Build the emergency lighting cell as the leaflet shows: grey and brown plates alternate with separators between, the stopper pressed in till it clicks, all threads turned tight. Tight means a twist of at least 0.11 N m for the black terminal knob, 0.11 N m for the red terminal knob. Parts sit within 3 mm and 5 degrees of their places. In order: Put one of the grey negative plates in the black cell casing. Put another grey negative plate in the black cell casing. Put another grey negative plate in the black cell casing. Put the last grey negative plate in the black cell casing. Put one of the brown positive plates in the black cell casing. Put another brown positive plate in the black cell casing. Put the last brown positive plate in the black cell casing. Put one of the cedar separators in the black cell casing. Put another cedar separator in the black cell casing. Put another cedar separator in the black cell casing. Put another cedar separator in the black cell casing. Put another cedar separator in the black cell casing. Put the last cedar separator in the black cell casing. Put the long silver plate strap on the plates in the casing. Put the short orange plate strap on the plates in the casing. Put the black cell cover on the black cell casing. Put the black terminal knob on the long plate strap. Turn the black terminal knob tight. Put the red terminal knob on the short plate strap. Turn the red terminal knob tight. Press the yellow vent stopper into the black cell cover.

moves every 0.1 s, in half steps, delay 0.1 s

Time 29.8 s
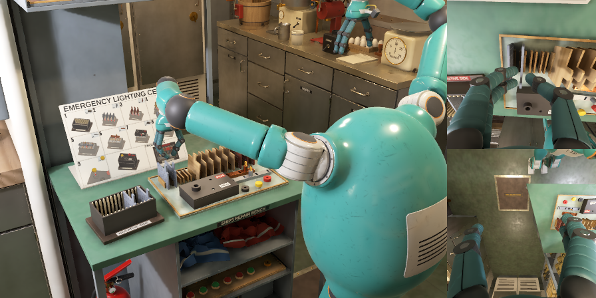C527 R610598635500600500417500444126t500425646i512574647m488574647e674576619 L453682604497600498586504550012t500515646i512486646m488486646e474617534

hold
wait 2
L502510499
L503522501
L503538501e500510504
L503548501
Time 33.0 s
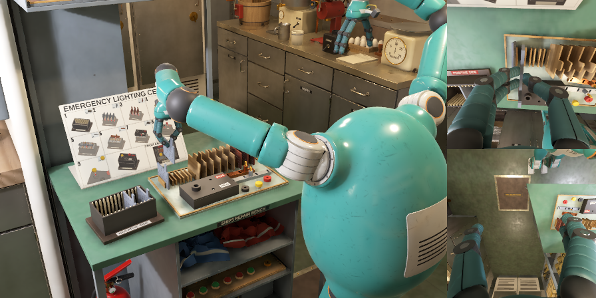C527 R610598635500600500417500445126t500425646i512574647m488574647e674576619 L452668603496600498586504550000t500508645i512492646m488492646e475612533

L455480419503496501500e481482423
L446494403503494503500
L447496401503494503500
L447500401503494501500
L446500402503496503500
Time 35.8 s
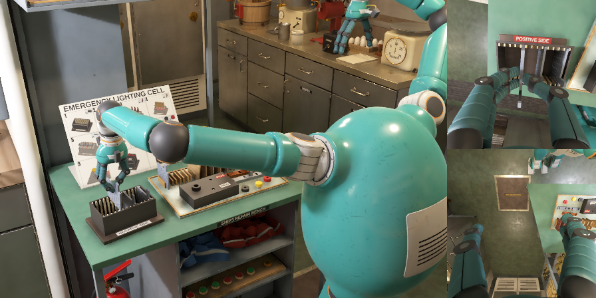C527 R610598635500600500417500445126t500425646i512574647m488574647e674576619 L419676541490599507579504561000t500508645i512492646m488492646e472613480

L495534509488500492500
L495544509488500492500
L495548504
L499546503
L500530500
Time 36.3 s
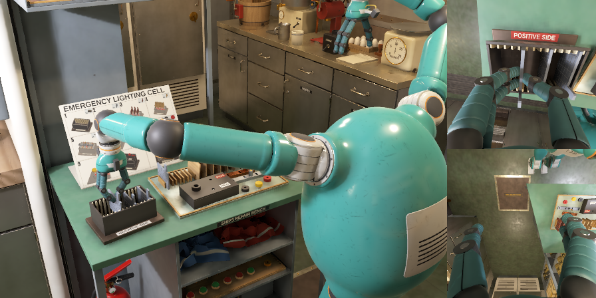C527 R610598635500600500417500445126t500425646i512574647m488574647e674577619 L418687543496600498580504560000t500508645i512492646m488492646e469615489

L502516499
L500504500
L500500500
hold
hold
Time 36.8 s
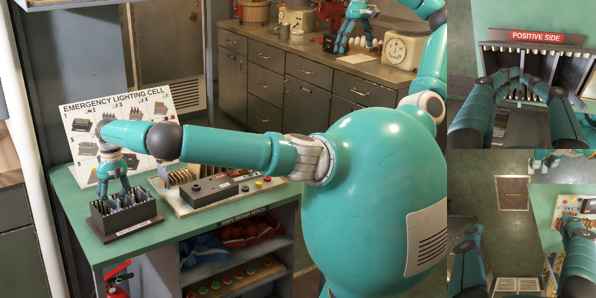C527 R610598635500600500417500445126t500425646i512574647m488574647e674577619 L418691543496600499580504560000t500508645i512492646m488492646e469617489

L500500500t500490495i500508497m500509496
Lt500501500i500501500m500501500
Lt500502500i500499500m500499500
Lt500502500i500497500m500497500
Lt500503500i500496500m500496500
Lm500496500
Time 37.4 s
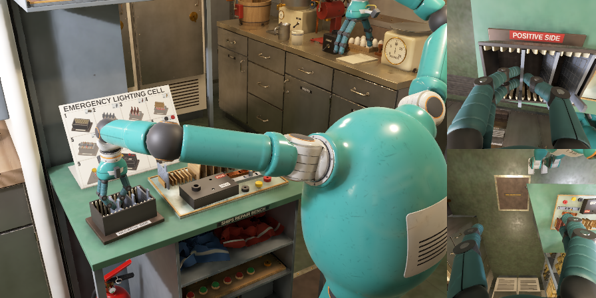C527 R610598635500600500417500445126t500425646i512574647m488574647e674577619 L418692543496600499580504560004t500511646i512490647m488490647e469617489

Lt500503500
Li500498500
hold
Lt500501500
L500492500
L500478500
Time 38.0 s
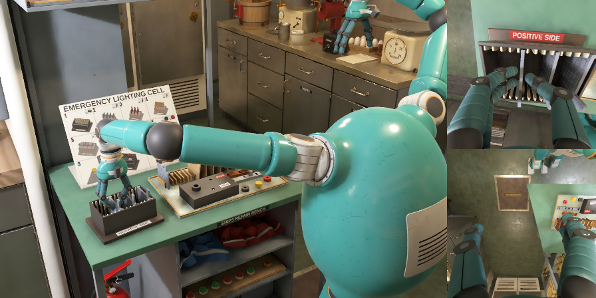C527 R610598635500600500417500445126t500425646i512574647m488574647e674577619 L418691543496600499580504560011t500515646i512486647m488486647e469617489

L502458505
L507438516
L518438536500502500500
L529456561499504498500
L537478580497506499500e497490552
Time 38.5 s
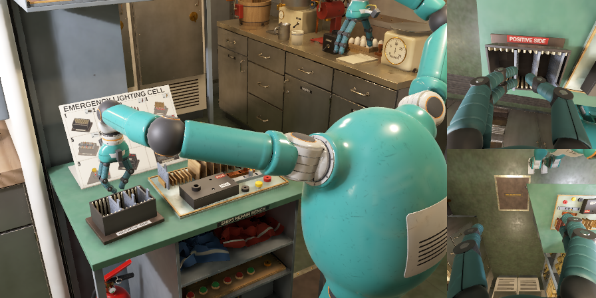C527 R610598634500600500417500444126t500425646i512574647m488574647e674577619 L421678548496600499580504560012t500515646i512486647m488486647e469614490

L542492591498506501500e498490560
L546498593500506500500e500492564
L546502593500506500500
L546502593500506500500
L546500593500506500500
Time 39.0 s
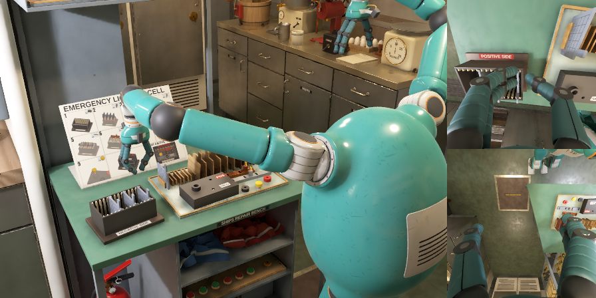C527 R610598635500600500417500445126t500425646i512574647m488574647e674576619 L433677573496600498583505555012t500515646i512486647m488486647e469612506

L546500593500506500500
L545500592500506500500
L540502581500504500500
L532504562500504500500
L520512539
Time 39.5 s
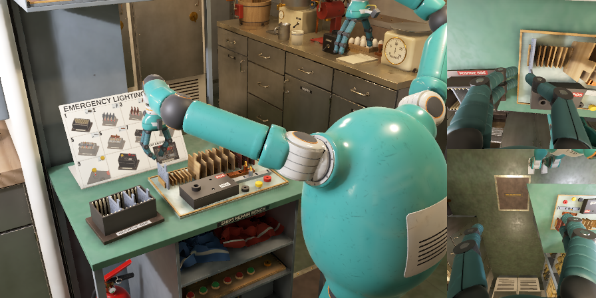C527 R610598635500600500417500445126t500425646i512574647m488574647e674576619 L444677596496600498586505551012t500515646i512486647m488486647e472614527

L509522520
L503524507
L501516502
L500508500
hold
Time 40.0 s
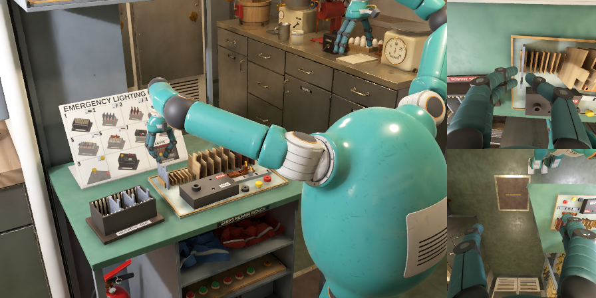C527 R610598635500600500417500444126t500425646i512574647m488574647e674576619 L446681601496600498586505550012t500515646i512486647m488486647e473616532

L499502498
hold
hold
hold
L503510501
L503524501
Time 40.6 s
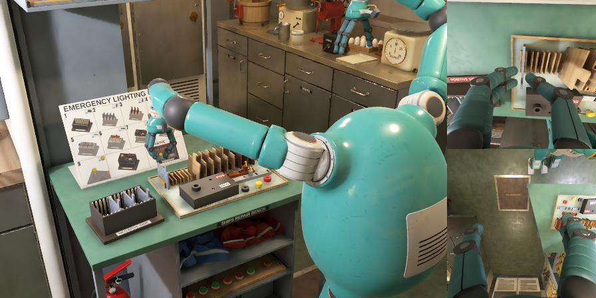C527 R610598635500600500417500445126t500425646i512574647m488574647e674576619 L446682601496600498586505550012t500515646i512486647m488486647e473616532

L502540499
L500548500
L499542498
L500528500t500496500i500505500m500505500e499506503
L500514500t500495500i500506500m500506500
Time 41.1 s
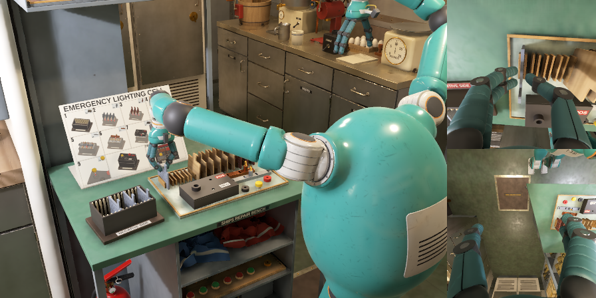C527 R610598635500600500417500445126t500425646i512574647m488574647e674576619 L446692600496600498586505550012t500515646i512486647m488486647e473621533

L500506500t500495500
Lt500495500i500506500m500506500
Lt500499499i500502499m500502499
Lt500492496i500507497m500507497
Lt500484491i500512493m500512493
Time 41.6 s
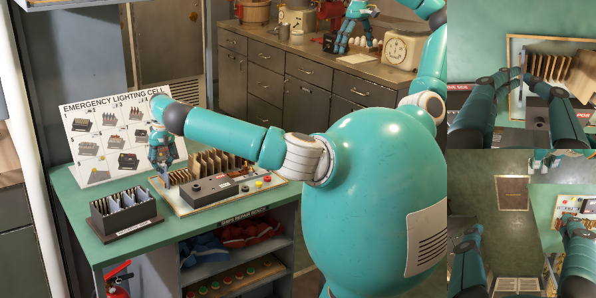C527 R610598635500600500417500444126t500425646i512574647m488574647e674577619 L446693600496600498586505550002t500511646i512491647m488492647e473621533

Lt500479489i500516492m500516492
L501498502
L500492500
L500484500
L500476500
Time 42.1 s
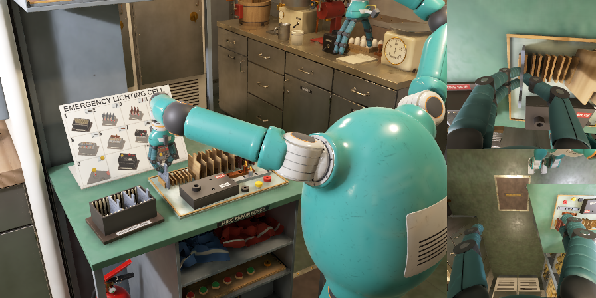C527 R610598635500600500417500445126t500425646i512574647m488574647e674577619 L446693600496600498586505550000t500509645i512493646m488493646e472621533

L501476502
L501484502
hold
L500498500
hold
L500496500
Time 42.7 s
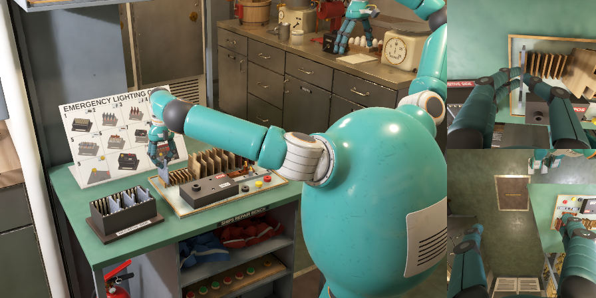C527 R610598635500600500417500445126t500425646i512574647m488574647e674577619 L446689601496600498586505550000t500509645i512493646m488493646e473619533

L500484500
L500466500
L500436500
L499414498
L495408493
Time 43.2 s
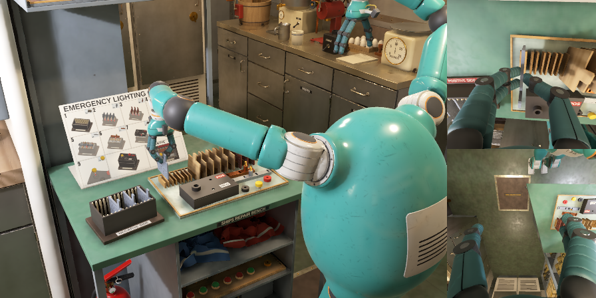C527 R610598635500600500417500445126t500425646i512574647m488574647e674577619 L446682600496600498586505550000t500509645i512493646m488493646e473616532

L489422481
L474448457500498500500
L461474432503496501500
L451490414503496503500e482488420
L449496409503496503500e487490416
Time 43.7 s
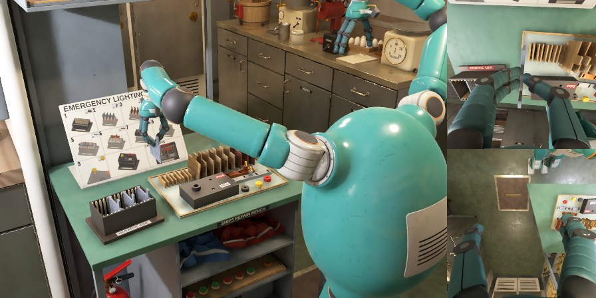C527 R610598635500600500417500445126t500425646i512574647m488574647e674577619 L441665592495600499586505551000t500509645i512493646m488493646e472609524

L450498406503496501500
L450498406503494501500
L448500407503494503500
L446500408503496503500
L448498407503496503500
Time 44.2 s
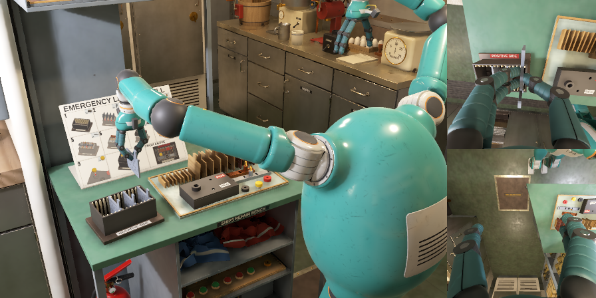C527 R610598635500600500417500445126t500425646i512574647m488574647e674577619 L427664566493600502583505555000t500509645i512493646m488493646e470609502

L448498407503496503500
L449498409503496503500
L451500414503496501500
L463506431501496502500
L475514454501496502500
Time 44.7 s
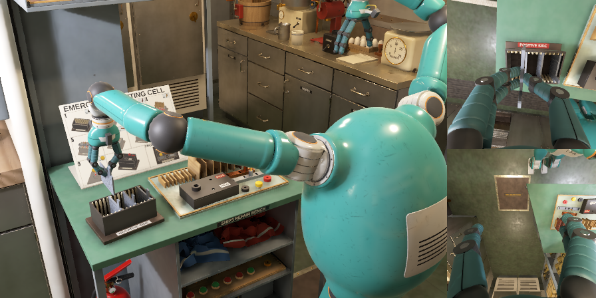C527 R610598635500600500417500444126t500425646i512574647m488574647e674577619 L413664541491599505581504559000t500509645i512493646m488493646e471611486

L487524475
L494532487
L498524496
L500512500
L501504502
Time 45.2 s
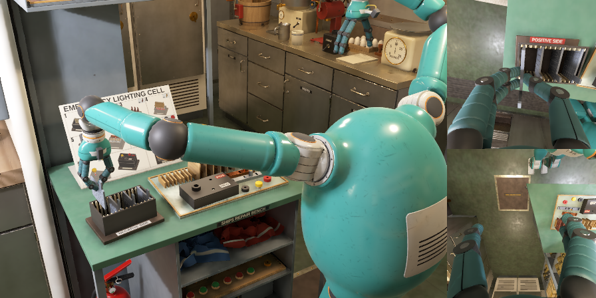C527 R610598635500600500417500445126t500425646i512574647m488574647e674577619 L410671534490599505580505560000t500509645i512493646m488493646e471612483

hold
hold
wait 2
L500504500
L499512498499500503500
L499516498e500496500
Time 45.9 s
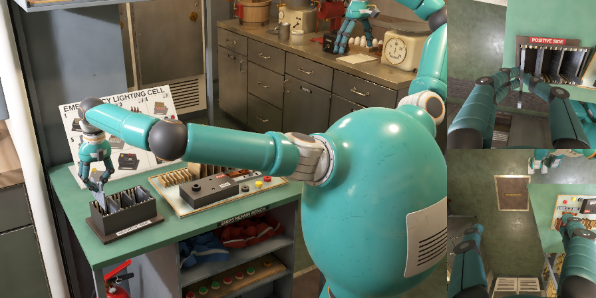C527 R610598635500600500417500445126t500425646i512574647m488574647e674577619 L409672535490599505580505560000t500509645i512493646m488493646e471613483

L499516498
L502514499
L503518497
L502516499497500499500
L500518500497500497500
